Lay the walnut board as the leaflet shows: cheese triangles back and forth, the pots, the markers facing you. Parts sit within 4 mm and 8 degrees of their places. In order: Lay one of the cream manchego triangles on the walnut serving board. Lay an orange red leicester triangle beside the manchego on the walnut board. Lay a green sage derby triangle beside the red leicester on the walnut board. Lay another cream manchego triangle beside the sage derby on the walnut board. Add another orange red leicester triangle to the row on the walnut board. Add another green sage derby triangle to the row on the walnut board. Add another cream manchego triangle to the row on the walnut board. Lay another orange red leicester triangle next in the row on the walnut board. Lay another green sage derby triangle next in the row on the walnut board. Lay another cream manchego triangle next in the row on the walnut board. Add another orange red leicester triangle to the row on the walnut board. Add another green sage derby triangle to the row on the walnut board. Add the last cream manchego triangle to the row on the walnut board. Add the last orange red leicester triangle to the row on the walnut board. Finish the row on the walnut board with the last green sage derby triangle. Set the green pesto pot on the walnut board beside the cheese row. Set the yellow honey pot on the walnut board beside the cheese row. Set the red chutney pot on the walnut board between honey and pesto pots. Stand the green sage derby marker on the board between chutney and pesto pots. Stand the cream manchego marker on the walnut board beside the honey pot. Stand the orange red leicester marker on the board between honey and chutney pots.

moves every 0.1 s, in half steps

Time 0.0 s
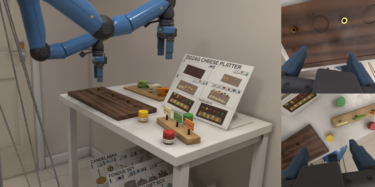C516 R530562610500600500528500404094e466528569 L447608689500600500528500404094e384563641

hold
B501499499
B504497498
B509495497
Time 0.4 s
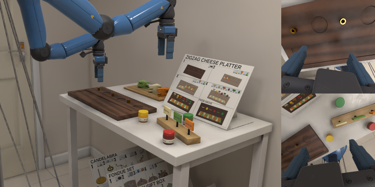C516 R531561609500600500528500404094e467528568 L448607689500600500528500404094e385563641

B514493495
B518490493
B521487491
B524485490
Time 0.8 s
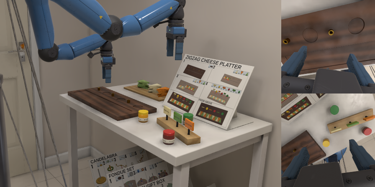C516 R541562603500600500525500403094e475528564 L460608685500600500525500403094e395563639

B527484489
B530483488
B531481487
B532480486
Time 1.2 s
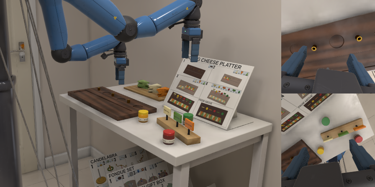C516 R557562592500600500522500402094e489528557 L479608677500600500522500402094e412563634

B533480486
B533481487
B532481487
B530482487
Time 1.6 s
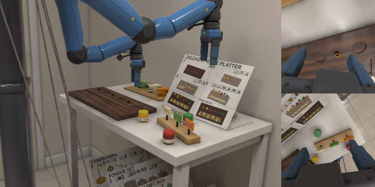C516 R574562580500600500517500402094e504528547 L500608668500600500517500402094e431563628

B528483488
B526485489
B524486490
B520488492
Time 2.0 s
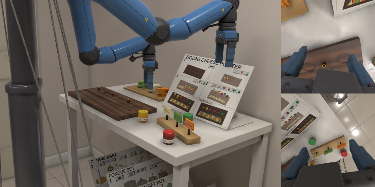C516 R586562570500600500514500401094e516528539 L515608660500600500514500401094e445563622

B516490494
B512493495
B507496497
R494496502
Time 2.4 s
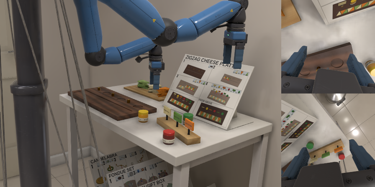C516 R592562566500600500513500401094e522528535 L522608657500600500513500401094e452563619

hold
hold
L498498500
hold
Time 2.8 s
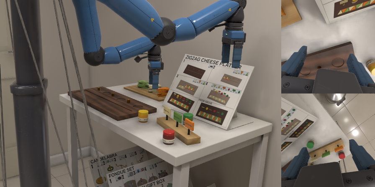C516 R591562566500600500513500401094e522528536 L521607658500600500513500401094e452563619

hold
hold
hold
hold
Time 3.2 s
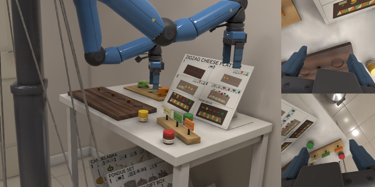C516 R591562566500600500513500401094e522528536 L521608657500600500513500401094e452563619

hold
R498508500e500508500 L500508500e500508500
R500524500e500524500 L500524500e500524500
R502540500e500538500 L500540500e500538500
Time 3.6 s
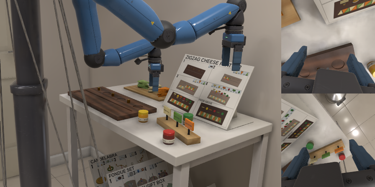C516 R591566566500600500513500401094e521531536 L521611657500600500513500401094e452565619

R502548500e500544500 L500548500e498542500
R500548500e498544498 L500548500e498542500
R498544500e498542498 L500544500e500540500
R498534500e500538500 L500534500e500540500
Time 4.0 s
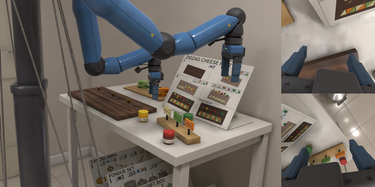C516 R591576566500600500513500401094e521540535 L521622657500600500513500401094e452574619

R500518498e504530502 L500518500e502534502
R500504498
hold
hold
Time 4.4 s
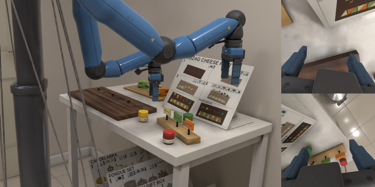C516 R591577566500600500513500401094e522544536 L521623657500600500513500401094e452579619

L498502498
hold
L498498500
L500492502
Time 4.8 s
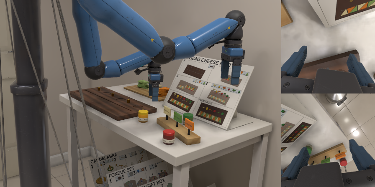C516 R591577566500600500513500401094e522544536 L521623657500600500513500401094e452579619

L501484520500510500500
L501476544500524500491
L503478576500540500500
R500500502 L505488606500556500500
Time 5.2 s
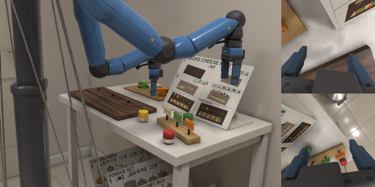C516 R591577566500600500513500401094e522544535 L521619670500600500490500401094e457578624

L506492624500566500500
L507494632502568500500
L505488632502570500500
L505480632502570500500
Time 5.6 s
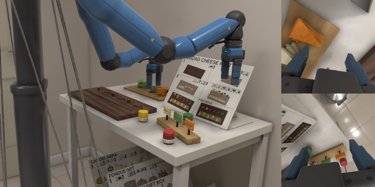C516 R591578566500600500513500401094e522544536 L523617699500600499441499419085e467572639

L506476624502566500500
L506478612502560500500
L504482584502546500500
L501488548502526500500
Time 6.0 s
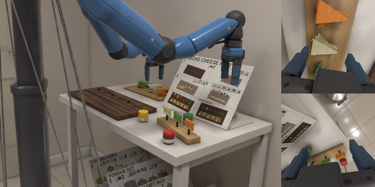C516 R591578566500600500513500401094e522544536 L524613720500600499414499448085e475561656

L501494522502512498500
hold
L500500498502500500500
L500500498
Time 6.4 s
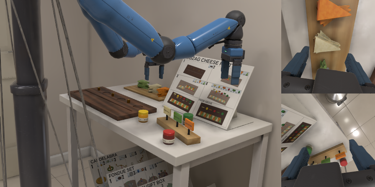C516 R591578566500600500513500401094e522544536 L524612721500600500413500451085e475560658

hold
L500504500
L502512500
L502520500
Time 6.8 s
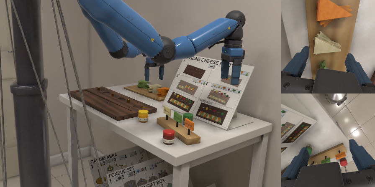C516 R591578566500600500513500401094e522544536 L524614722500600500413500451085e475560658

L504526500
L502530498
L502528498
L502524500
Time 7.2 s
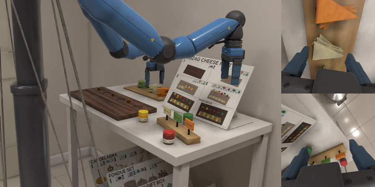C516 R591578566500600500513500401094e522544536 L525621721500600500413500451085e476560658

L500518500
L500510500
L498506498500502500486
hold
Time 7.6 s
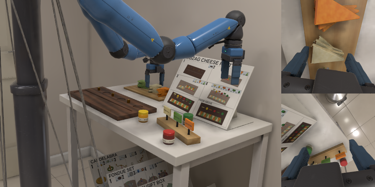C516 R591578566500600500513500401094e522544536 L525623721500600500412500452085e476560658

hold
hold
hold
L500496500
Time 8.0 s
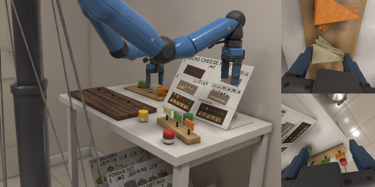C516 R591578566500600500513500401094e522544536 L525623721500600500412500452072e476560658

L500490500500498500500
L494480500500494500500
L488472497500490500500
L474474494500476500500
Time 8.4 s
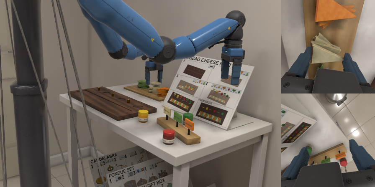C516 R591578566500600500513500401094e522544536 L523618721500600500416500446072e475561657

L455482493500460500500
L435492488500442500500
L419496485500426500500
L405498484500414502500
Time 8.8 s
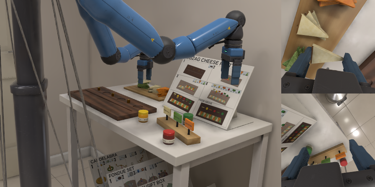C516 R591578566500600500513500401094e522544536 L508616718500600501451501413072e467567652

L395500483498406502500
L390502481498402500500
L390500481500400500500
L390502481500400500500
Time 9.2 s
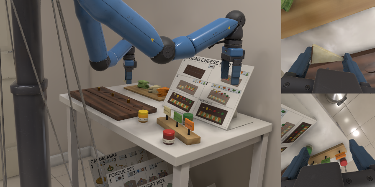C516 R591578566500600500513500401094e522544536 L483616714500600500524500403072e455574643

L390504481500400500500
L390506481498398502500
L390508481498398502500
L390512481500400500500
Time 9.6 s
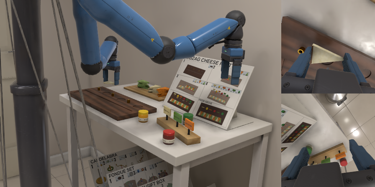C516 R591578566500600500513500401094e522544536 L459618710500600500585500448072e446577635

L390516481500400500500
L392518481500402502500
L394518481498404502500
L403516485500410500500
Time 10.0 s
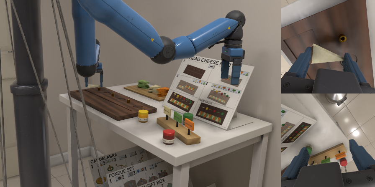C516 R591578566500600500513500401094e522544536 L436622706501600499598499520072e441578629

L417514486500422502500
L433510488500440502500
L453508493500458500500
L472504496500474500500
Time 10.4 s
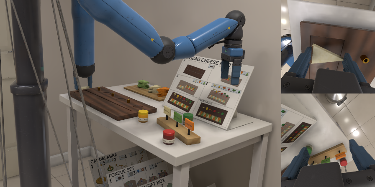C516 R591578566500600500513500401094e522544536 L423624704501600500582499558072e439579627

L486502499500486502500
L494500500
hold
hold
L500506504
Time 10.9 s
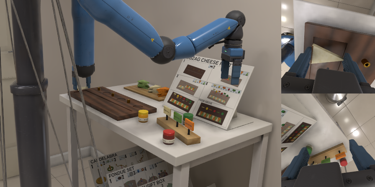C516 R591578566500600500513500401094e522544536 L422624704500600500579500561072e438579627

L502514506500502502500
L502516504
L500516500
L500512500
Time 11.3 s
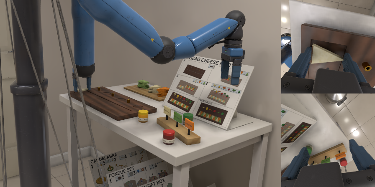C516 R591578566500600500513500401094e522544536 L422628705499600500580501560072e439579627

L500510498
L500506500
L500502500500500500513
L500500500
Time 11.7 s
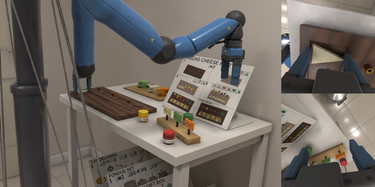C516 R591578566500600500513500401094e522544536 L422629704499600500580501560072e439579627

hold
hold
hold
hold
hold
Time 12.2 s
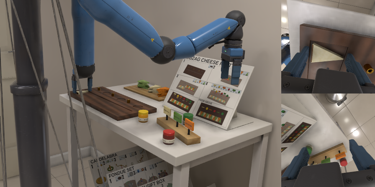C516 R591578566500600500513500401094e522544536 L422629704499600500580501560085e439579627

L500494500
L502488500500502498500
L508478499500508500500
L518470499500516500500
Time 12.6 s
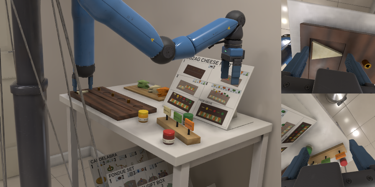C516 R591578566500600500513500401094e522544536 L423626704500600500582500557085e439579627

L536476500500530500500
L554486498500544500500
L578494499500564500500
L596498498500578500500
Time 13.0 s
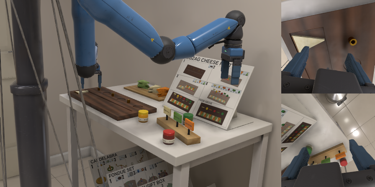C516 R591578566500600500513500401094e522544536 L437623704499600500598501520085e441579626

L608496497500590500500
L616494496500596498500
L620492496498598498500
L622490496498600500500
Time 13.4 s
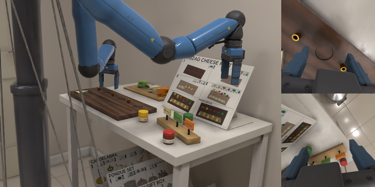C516 R591578566500600500513500401094e522544536 L463622703499600500586501449085e444579627

L622486498500600498500
L620484500500600498500
L620482498500600498500
L622482498500600498500
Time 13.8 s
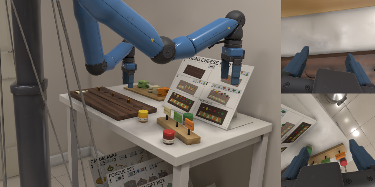C516 R591578566500600500513500401094e522544536 L490618703500600500526500404085e451577633

L620480498500600498500
L620480498500600500500
L618482498500598500500
L614484496500594498500
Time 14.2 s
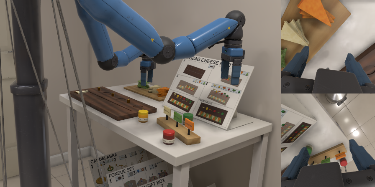C516 R591578566500600500513500401094e522544536 L516614702499600500453500412085e464572641

L602486497500584498500
L586490498500570498500
L562492500500552498500
L542494499500536498500
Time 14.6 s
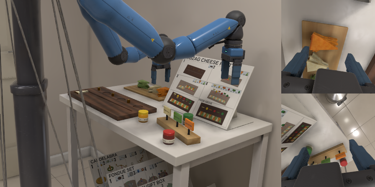C516 R591578566500600500513500401094e522544536 L533613702500600500417500444085e476566647

L522496501500520500500
L510498499500508500500
L504498500
hold
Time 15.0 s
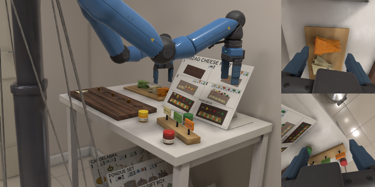C516 R591578566500600500513500401094e522544536 L536612702500600500413500450085e478565648

hold
L498500500
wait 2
L498506500
L498514500
L498524500
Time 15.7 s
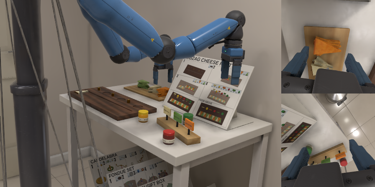C516 R591578566500600500513500401094e522544536 L535614702500600500414500450085e478565647

L498530502
L498530502
L498526500
L500520498
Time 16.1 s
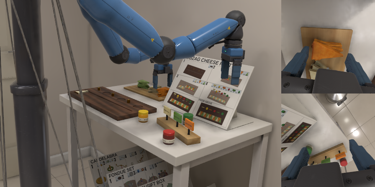C516 R591578566500600500513500401094e522544536 L535620702500600500414500450085e477565647

L500514500
L500508500
L500504500500502500485
hold
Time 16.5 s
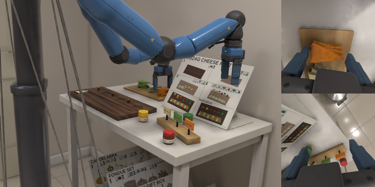C516 R591578566500600500513500401094e522544536 L535623702500600500413500450085e477565647

hold
hold
hold
L498492500
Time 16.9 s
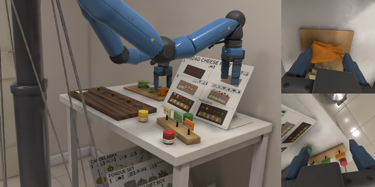C516 R591578566500600500513500401094e522544536 L535623702500600500413500450072e477565647

L496486500
L486478499500498500500
L472470498
L446476496
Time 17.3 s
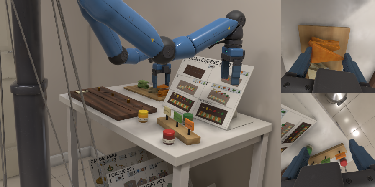C516 R591578566500600500513500401094e522544536 L532618702500600500414500450072e475567646

L418490496500498500500
L391502495500496500500
L373508495500496500500
L365514493500496500500
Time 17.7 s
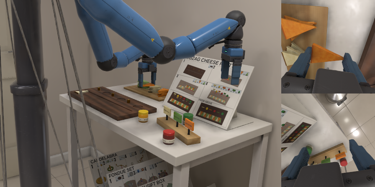C516 R591578566500600500513500401094e522544536 L510618701501600500415501448072e461574639

L361516493500494502500
L361518493
L361520493500496502500
L361518495500496502500
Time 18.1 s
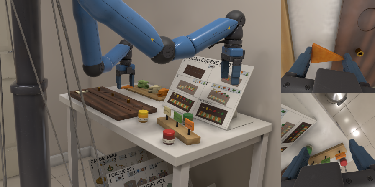C516 R591578566500600500513500401094e522544536 L479621700501600500417501445072e448578628

L361514495500496502500
L361512495500494502500
L363508495
L369504495500496502500
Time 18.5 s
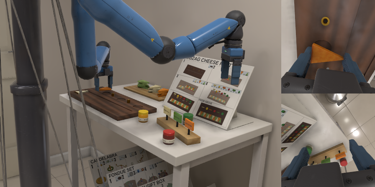C516 R591578566500600500513500401094e522544536 L449624698501600500418501442072e442579620

L381502494500496502500
L408502496
L434500498500498502500
L460500501
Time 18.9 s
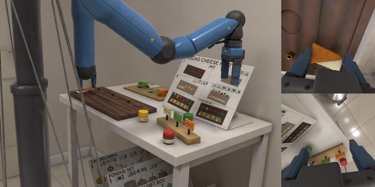C516 R591578566500600500513500401094e522544536 L429624697501600500420501440072e441579619

L482500501
L494500500
hold
hold
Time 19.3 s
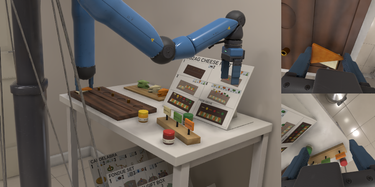C516 R591578566500600500513500401094e522544536 L426624697500600500420500440072e440579620

L500506500
L500514498500498500500
L498518500
L498518500
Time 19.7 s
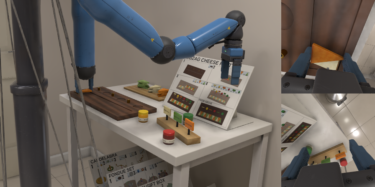C516 R591578566500600500513500401094e522544536 L426627697500600500420500439072e440579619

L498514502
L500510504
L500506504
L498502502500500500514
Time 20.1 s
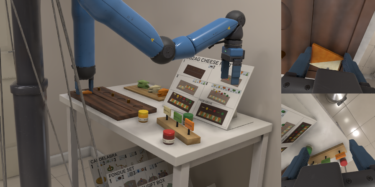C516 R591578566500600500513500401094e522544536 L426629698500600500420500439072e440579620

L498500500
hold
hold
hold
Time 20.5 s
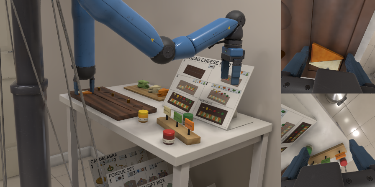C516 R591578566500600500513500401094e522544536 L426629698500600500420500439086e440579620

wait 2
L500494500
L504488502500498500500
L515478507500492500500
L529470516500484500500
